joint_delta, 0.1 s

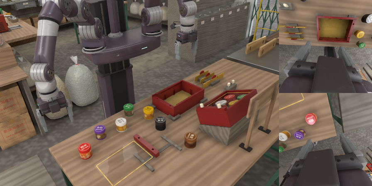R joints 43 44 14 83 0 39 -43, 398 -504 169, 0 0 -100, 0 -100 0, 94. L joints -1 9 18 119 0 34 1, 371 182 266, 0 0 -100, 0 -100 0, 94. Torso joints 839. Base. Camera 1206 -576 731, -74 42 -52, 52 85 -7

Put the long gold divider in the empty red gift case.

R500500500500500500501500 L525508509501499483430460 B500500500
